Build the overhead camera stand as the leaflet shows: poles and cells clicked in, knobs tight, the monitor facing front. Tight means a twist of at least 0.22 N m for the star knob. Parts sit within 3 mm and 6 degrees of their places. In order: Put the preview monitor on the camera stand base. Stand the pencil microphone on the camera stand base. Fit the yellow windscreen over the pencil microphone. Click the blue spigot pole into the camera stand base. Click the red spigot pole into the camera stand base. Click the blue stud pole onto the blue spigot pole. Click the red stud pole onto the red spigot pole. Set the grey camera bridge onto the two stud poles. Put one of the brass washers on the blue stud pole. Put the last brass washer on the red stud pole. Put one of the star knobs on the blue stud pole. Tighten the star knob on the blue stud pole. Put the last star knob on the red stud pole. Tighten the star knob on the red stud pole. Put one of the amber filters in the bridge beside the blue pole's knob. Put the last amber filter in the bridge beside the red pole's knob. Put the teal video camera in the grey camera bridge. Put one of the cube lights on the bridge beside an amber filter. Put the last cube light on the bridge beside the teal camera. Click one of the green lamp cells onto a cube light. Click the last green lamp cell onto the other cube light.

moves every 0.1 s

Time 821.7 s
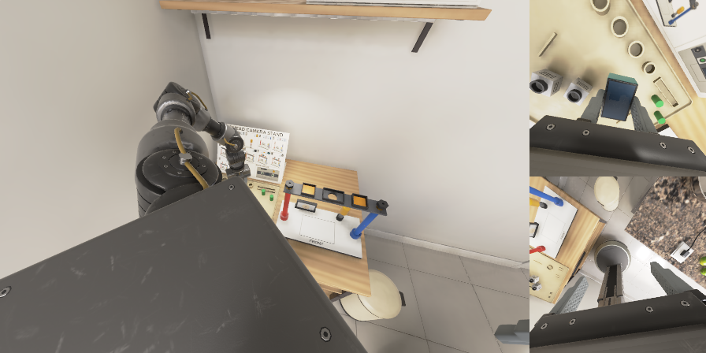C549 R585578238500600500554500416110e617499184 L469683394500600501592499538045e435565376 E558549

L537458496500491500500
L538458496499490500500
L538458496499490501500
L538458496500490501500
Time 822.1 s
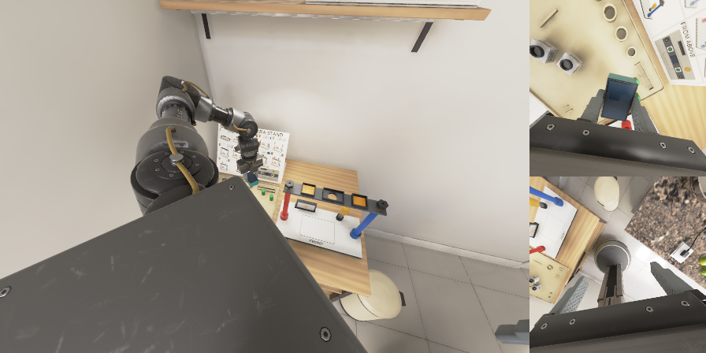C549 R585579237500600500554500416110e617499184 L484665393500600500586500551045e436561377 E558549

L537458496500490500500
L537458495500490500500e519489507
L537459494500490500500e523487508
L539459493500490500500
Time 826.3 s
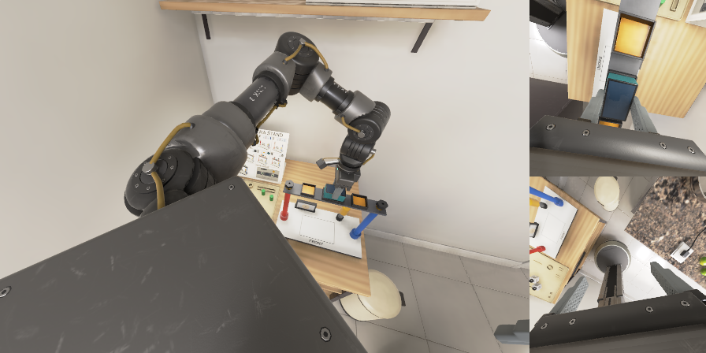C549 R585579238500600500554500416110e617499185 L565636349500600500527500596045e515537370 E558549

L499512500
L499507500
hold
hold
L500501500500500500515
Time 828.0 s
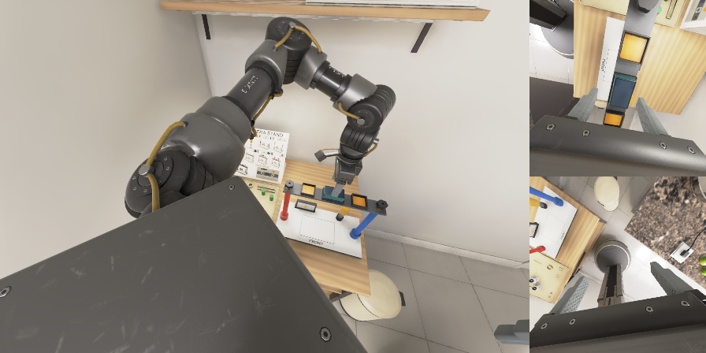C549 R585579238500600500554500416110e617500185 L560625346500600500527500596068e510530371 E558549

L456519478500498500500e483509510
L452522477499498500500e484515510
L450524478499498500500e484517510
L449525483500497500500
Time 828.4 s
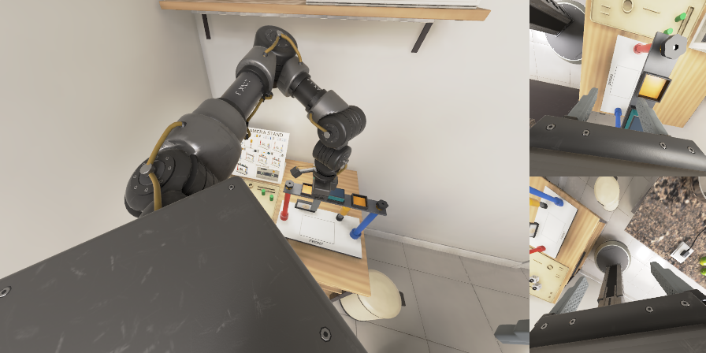C549 R585579238500600500554500416110e617499184 L541634337501600500524500597068e503535375 E558549

L448526490500497501500
L449527499500497501500
L449528507
L450528514499498500500e445535515
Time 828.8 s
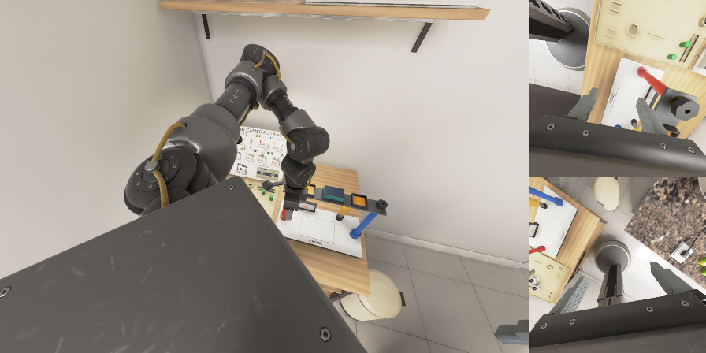C549 R585579238500600500554500416110e617499185 L520645336500600500520500598068e491546380 E558549

L452528520499498500500e433532512
L453528525500497500500e429526505
L455527527e425525499
L456527527501498500500
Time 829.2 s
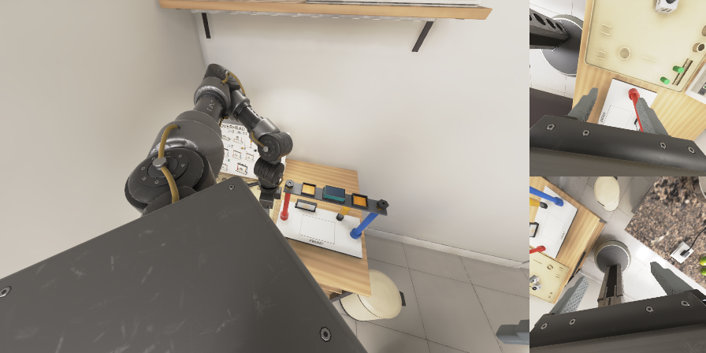C549 R585578238500600500554500416110e617499184 L501656345500600499517500599068e462557383 E558549

L456527527500498500500
L455527527500497500500
L456526527500497500500
L456527527501498500500
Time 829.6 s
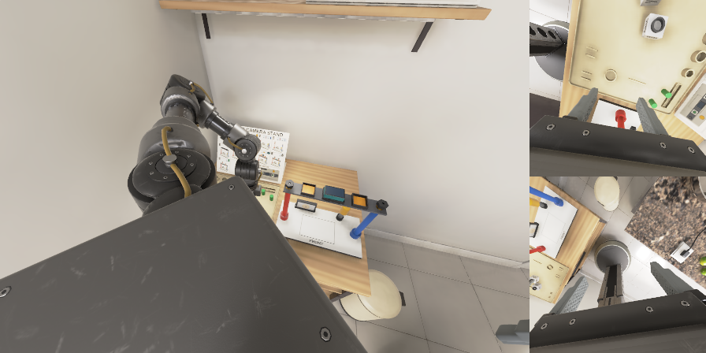C549 R585578238500600500554500416110e617499184 L482667356500600499513501599068e437561377 E558549

L456527527501498500500
L455527527500498500500
L455527527500498500500
L457526526500498500500
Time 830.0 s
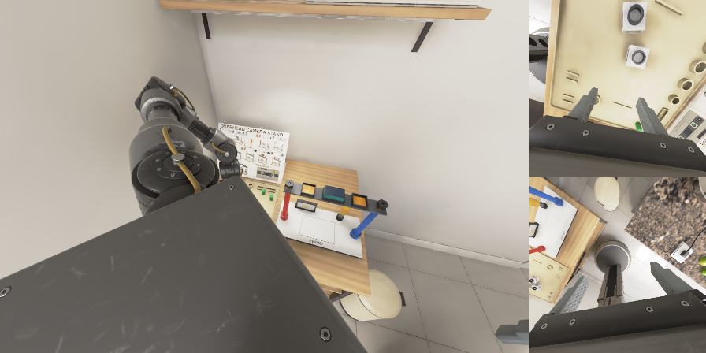C549 R585578238500600500554500416110e617499184 L464679367500600499511501599068e425561372 E558549

L459525525501498500500
L468523520501498499500
L480522512
L491517506500499500500
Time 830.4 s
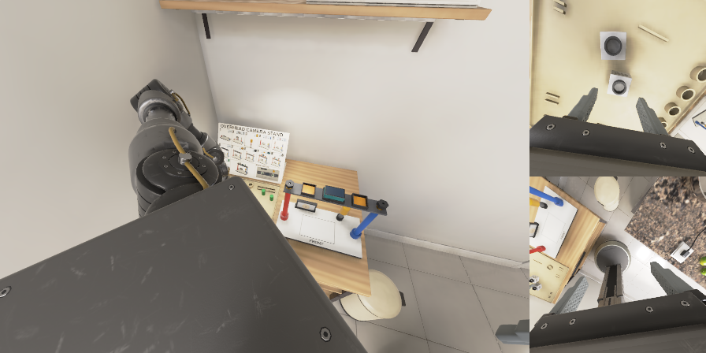C549 R585578238500600500554500416110e617499184 L451689375500600500508500600068e425562371 E558549

L498509502
L500502500
hold
hold
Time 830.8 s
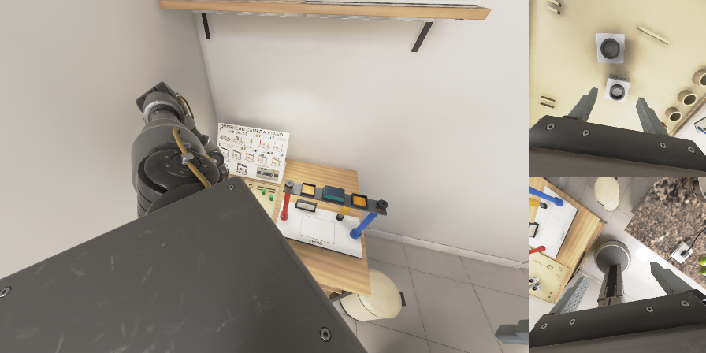C549 R585578238500600500554500416110e617499184 L450691376500600500508500600068e426563372 E558549

hold
hold
L501500500
L501500499
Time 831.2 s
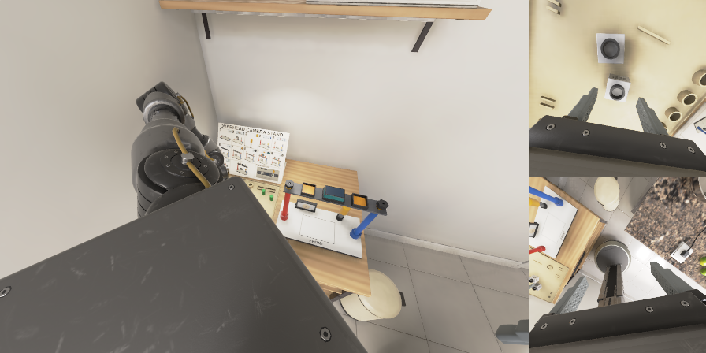C549 R585578238500600500554500416110e617499184 L450691376500600500508500600068e426563372 E558549

hold
hold
hold
L500510500
L500521499500499500500
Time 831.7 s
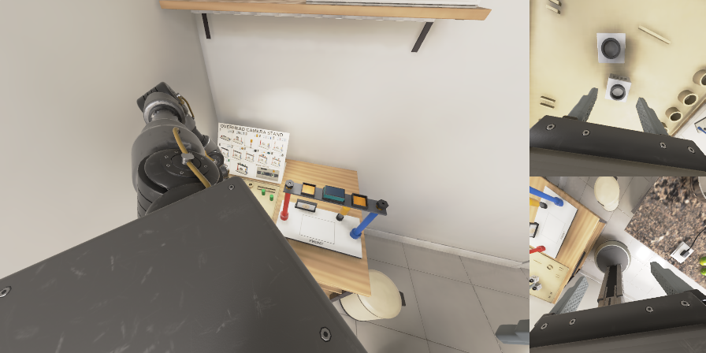C549 R585578238500600500554500416110e617499185 L450693376500600500508500600068e428564373 E558549

L500525499e515519504
L500523500500499500500e510519501
L499520500e508517500
L500516499e507514500
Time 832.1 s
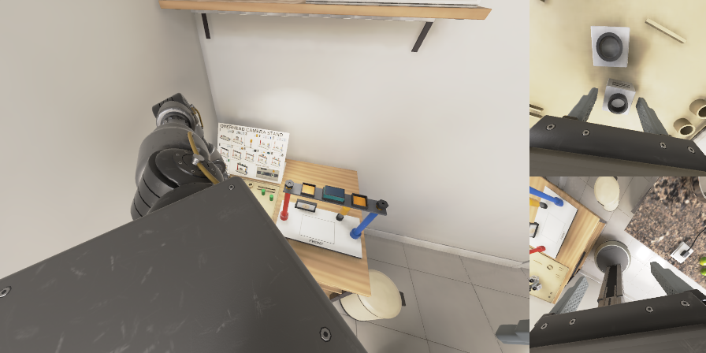C549 R585578237500600500554500416110e617499184 L450702375500600500506500600068e433572374 E558549

L500509499e503509499
hold
hold
L500500500500500500460
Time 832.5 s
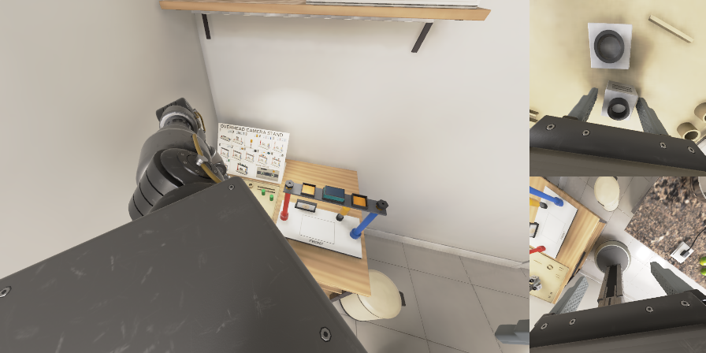C549 R585579238500600500554500416110e617499184 L450705375500600500506500600068e434575374 E558549

L500500500500500500460
L499500500500500500460
L500500500500500500460
L500500499500500500460
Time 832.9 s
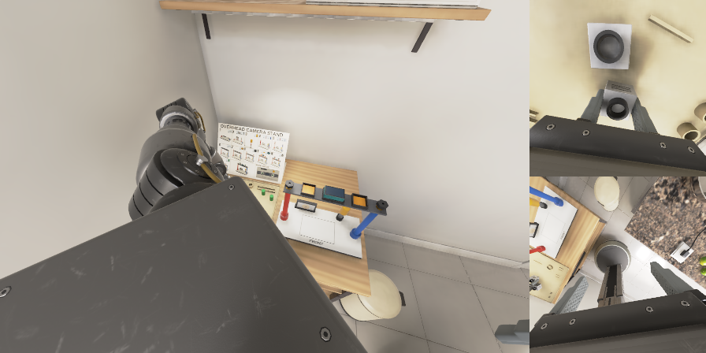C549 R585579238500600500554500416110e617499184 L450705376500600500506500600045e434575374 E558549

L500500500500500500490
L500499500500500500490
L500493500500500500490
L500487500
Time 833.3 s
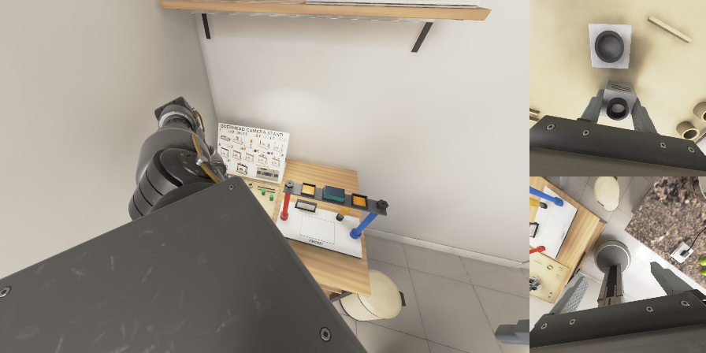C549 R585579237500600500554500416110e617499184 L450703375500600500506500600045e433574373 E558549

L500489500
L500494499
hold
hold
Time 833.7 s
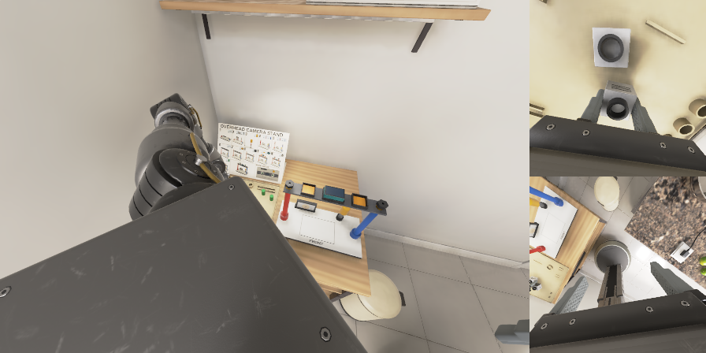C549 R585579238500600500554500416110e617499185 L450701375500600500506500600045e431571373 E558549

hold
L500500500
hold
hold
L502482499
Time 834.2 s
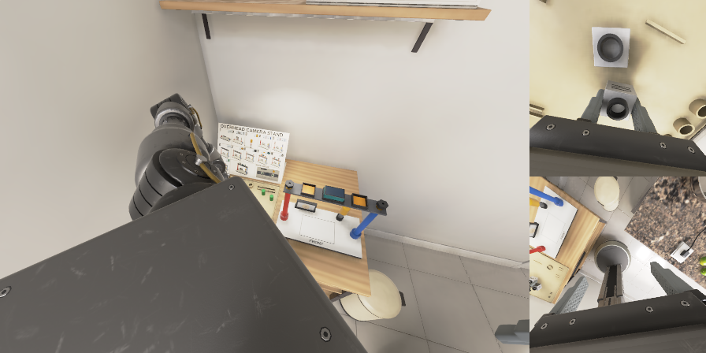C549 R585579238500600500554500416110e617499184 L450701375500600500506500600045e431571373 E558549

L504465497
L509453491
L517450485500501500500
L526454478500502500500
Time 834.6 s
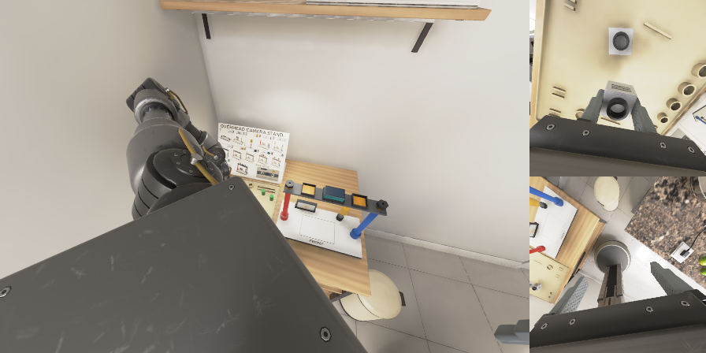C549 R585579238500600500554500416110e617499185 L455682371500600500507500600045e422561370 E558549

L533461472500502500500
L538469468500502500500
L542474466499502500500
L543476464499502500500
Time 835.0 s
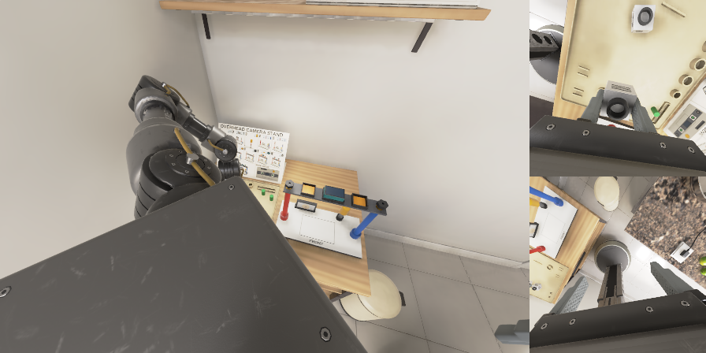C549 R585579238500600500554500416110e617499184 L471669358501600500510500600045e423559371 E558549

L543476464499502501500
L542476465500502501500e546517519
L543476467500502500500e559514518
L545475469500503500500e569510518
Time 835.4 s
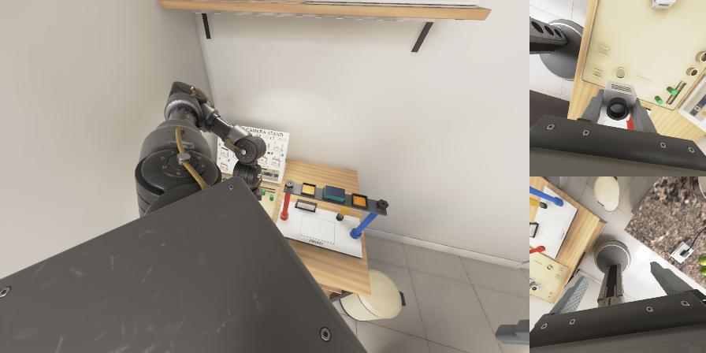C549 R585578238500600500554500416110e617499184 L488659344501600500513500599045e441565378 E558549

L546476472500503500500e578500516
L545477476500502500500e583483511
L544478480500502500500e584463506
L545476484500502501500e578458498
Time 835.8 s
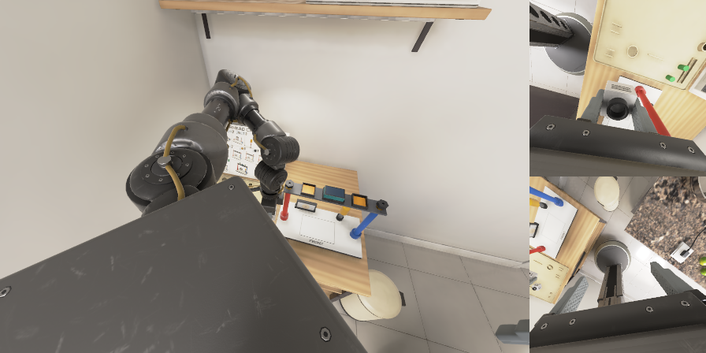C549 R585578238500600500554500416110e617499184 L507650335501600500516499599045e474559383 E558549

L547475487500502501500
L551474489499502500500e552470488
L552475493499502500500e542473487
L553474497500502500500e536473487
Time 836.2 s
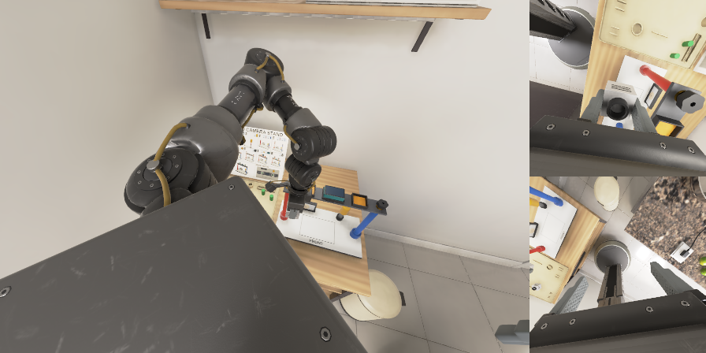C549 R585578237500600500554500416110e617499184 L527639332500600500519500598045e497546379 E558549

L554474500500503499500e531476486
L555475504500503499500e526478486
L554476508
L553476510500502500500
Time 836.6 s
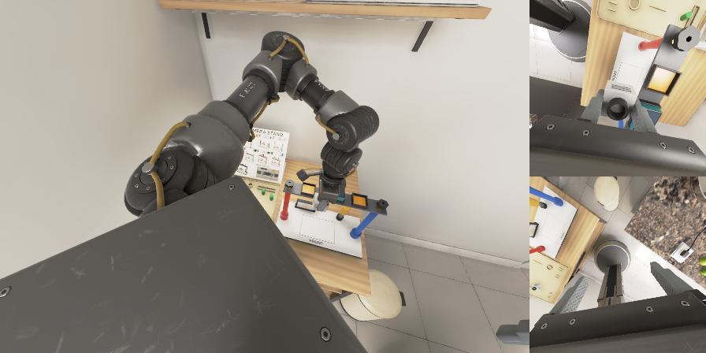C549 R585578238500600500554500416110e617499184 L550629334500600500522500598045e508536373 E558549

L553475511
L553476511500502500500e526477480
L554476511500502499500e528474476
L554483511501503499500e530483475
